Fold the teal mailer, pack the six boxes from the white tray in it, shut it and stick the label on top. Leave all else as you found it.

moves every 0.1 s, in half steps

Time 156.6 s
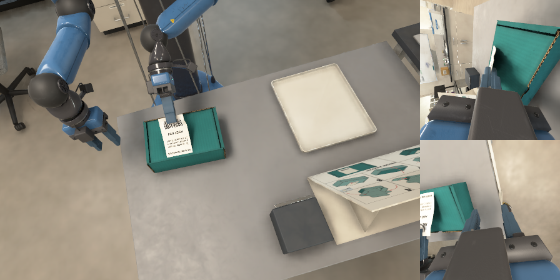C564 R409671329516598489403514481047e390626414 L454669344515553416491585552000e497627452

L495544526
L497544521
L497540516500500500510
L499524508
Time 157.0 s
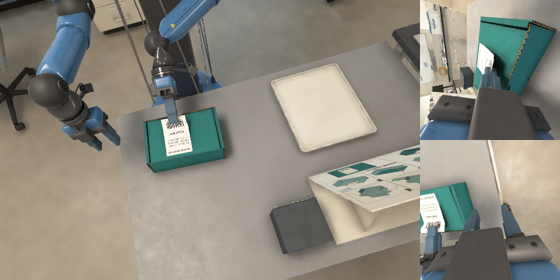C564 R409671329516598489403514481047e390626414 L453678348515552416491585552000e498627453

L499508502
hold
hold
hold
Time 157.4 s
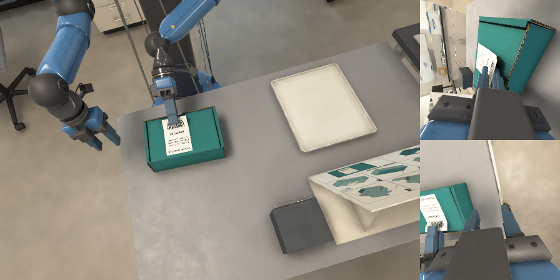C564 R409671329516598489403514481047e390626414 L453678348515553416491585552010e498627453

L501498503502500501500
L500494511514500502500
L499488522527500503500
L502480525531500505500
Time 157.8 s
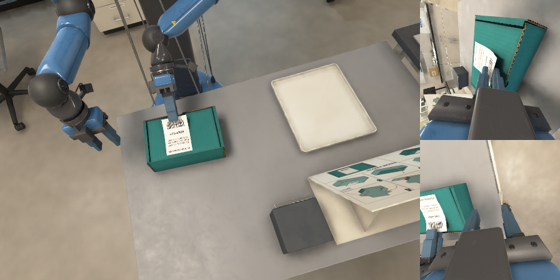C564 R409671329516598489403514481047e390626414 L453676351514564424489577563010e499627453

L514476528531500505500
L542474523523500504500
L571474517514500502500
L591476512512500503500
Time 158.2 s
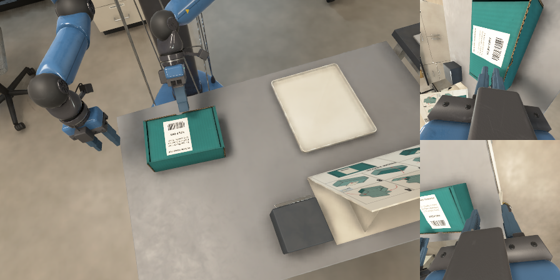C564 R409671329516598489403514481047e390626414 L464671356511575435487566574010e502626459

L600480507513500501540
L602486502513498501540
L602492498513498501540
L602494498513500501540
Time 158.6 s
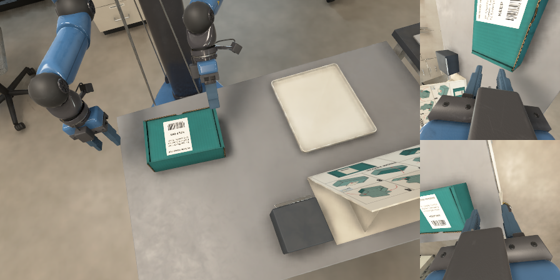C564 R409671330516598489403514481047e390626414 L487668356510581443486558580040e499625467

L604494498513500501533
L599496499513500501500
L587496497511498500500
L551496499507498499500
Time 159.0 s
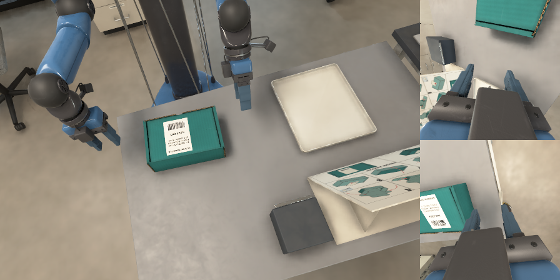C564 R409671329516598489403514481047e390626414 L507667356508586450485551585066e492625465

L518498499
hold
hold
R529502500501500503496
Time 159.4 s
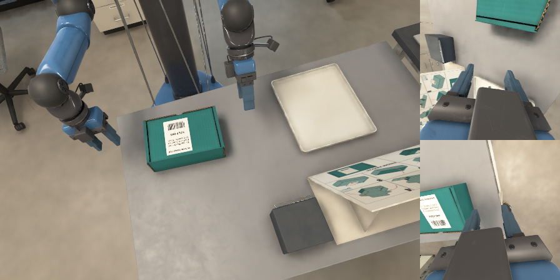C564 R409671330516598489403514482047e390626414 L507667356509586450485550585066e492625464

R558502498502500505500
R577502495504500506500
R587504497504500506500
R591506497503500508500
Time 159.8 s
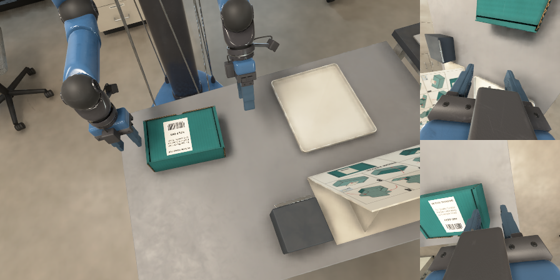C564 R427672329511599492402509482043e394625410 L507667356509586450485550585066e492625464

R591506497503500508500
R591502497504498506500
R589504496504498506500
R587508497504500506500
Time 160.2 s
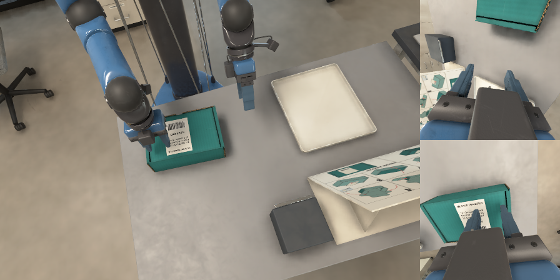C564 R447674328505600495402503481043e403622401 L507667356509586450485550585066e492625464

R580512497504500506500
R557524499504500506500
R532534501503500503500
R511536500
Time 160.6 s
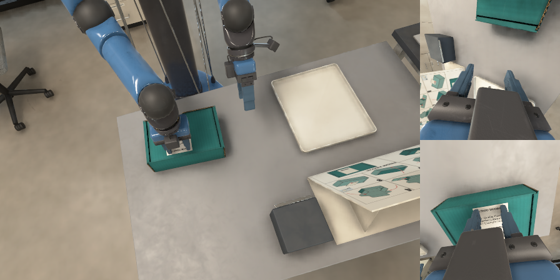C564 R458680328500600497402500481043e411618395 L508667356509586450485550585066e492626464

R500528500
R496502509
R496488518
R496494518
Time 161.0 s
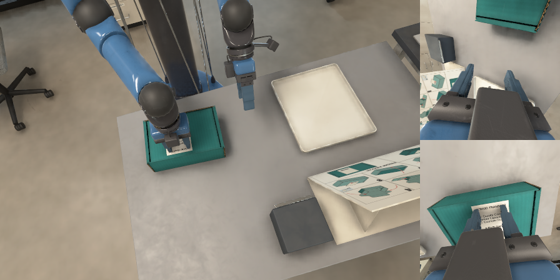C564 R458680330501600497402500482043e410619397 L507667356509586450485550585066e492626464

R496508518
R496516514
R499512506
R497500512
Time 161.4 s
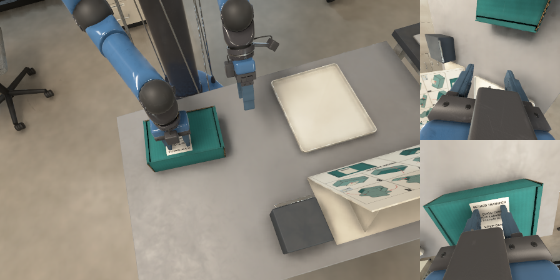C564 R457681333501600496402500482043e409620399 L507667356509586450485550585066e492625464

R495488520
R497494521
R498508519
R499514513
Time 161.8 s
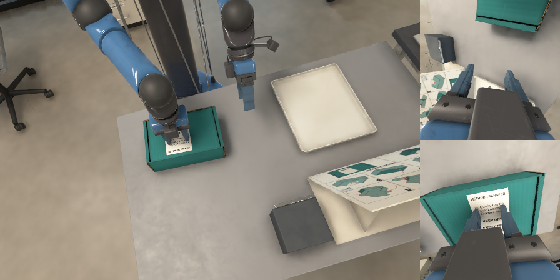C564 R456681337501600497402500481043e407621402 L507667356509586450485550585066e492626464

R499512506
R497498512
R495488520
R496492518500500500500
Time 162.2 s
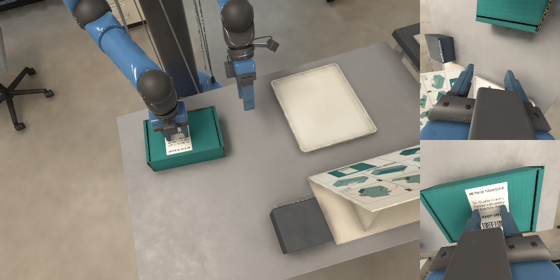C564 R456680339501600497402500481043e406622404 L507667356509586451485550585066e492626464

R496508518
R499516513
R499512506
R499498513
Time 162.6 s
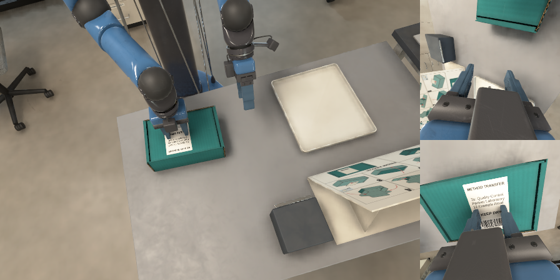C564 R455681342501600496402500481043e405623406 L507667356509586450485550585066e492625464

R495488520
R496494518
R496508518
R499514513
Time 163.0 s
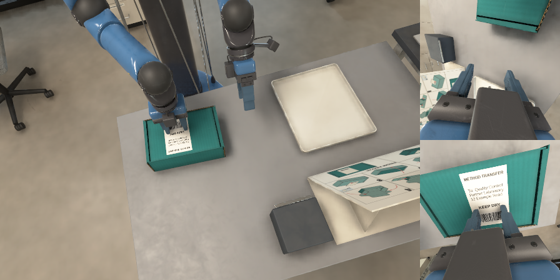C564 R454682346501600497402500481043e403624409 L507667356509586450485550585066e492626464

R499512506
R497498512
R495488520
R498494519
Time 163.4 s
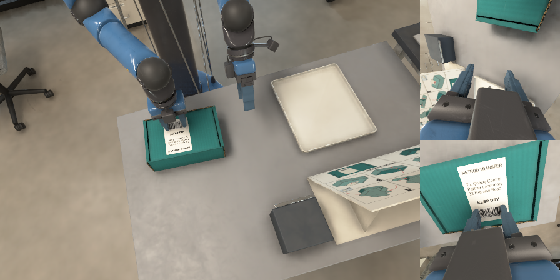C564 R454680348501600497402500481043e402624411 L507667356509586451485550585066e492626464

R498508519
R496516514
hold
R496484500501500498500
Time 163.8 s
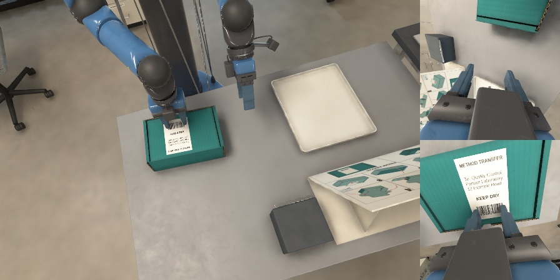C564 R453682351501600497402500481043e401625413 L507667356509586450485550585066e492625464

R489456495500500496533
R468444483496500494500
R442454474496500494500
R423474467497500492500
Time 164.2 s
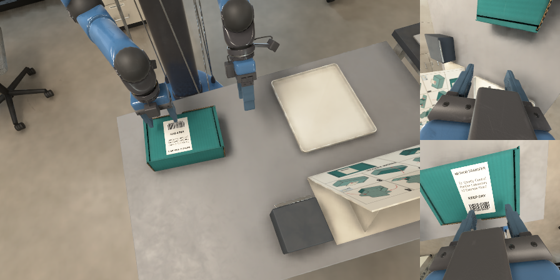C564 R444671346506600494402505481068e397625415 L507667356509586450485550585066e492626464

R416490462497500492500
R414500462496500494500
R415500460494502493500
R414500462496502494500
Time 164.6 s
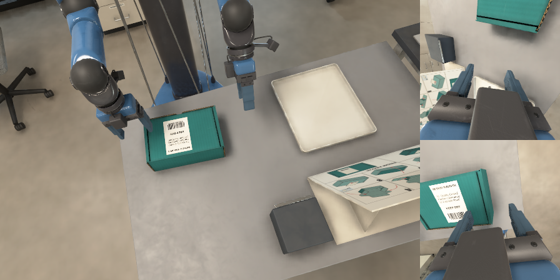C564 R425671338512599492402510482076e392626417 L507667356509586450485550585066e492625464

R416500462496500494500
R420500464496500494500
R429500468495500496500
R458500481
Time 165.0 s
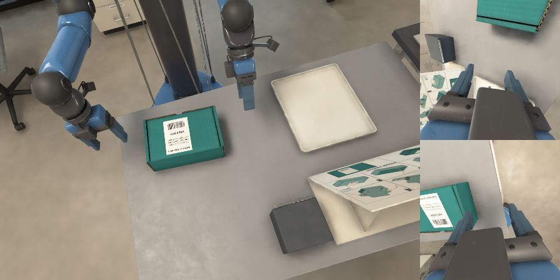C564 R409671330517598489403514481076e390626415 L507667356509586450485550585066e492625464

hold
hold
hold
hold
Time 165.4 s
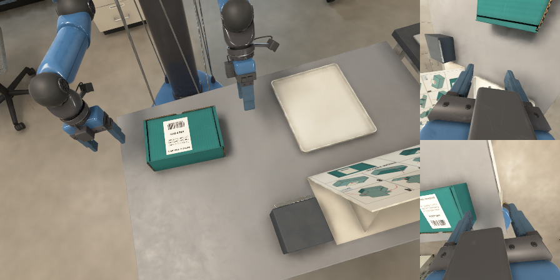C564 R409671330516598489403514481076e390626415 L507667356509586450485550585066e492625464

hold
hold
hold
hold
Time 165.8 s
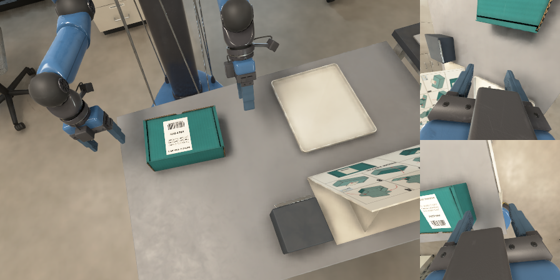C564 R409671330516598489403514481076e390626415 L507667356509586450485550585066e492625464

hold
hold
hold
hold
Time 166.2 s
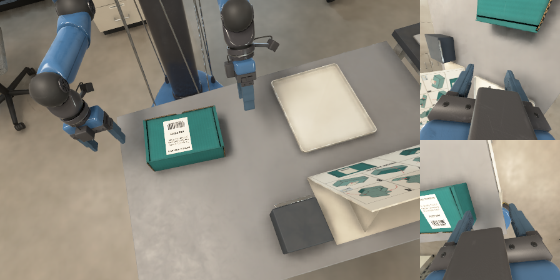C564 R409671330516598489403514481076e390626415 L507667356509586450485550585066e492625464

hold
hold
hold
hold
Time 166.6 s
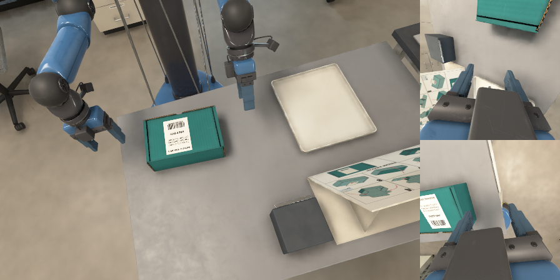C564 R409671330516598489403514481076e390626415 L507667356509586450485550585066e492625464

done
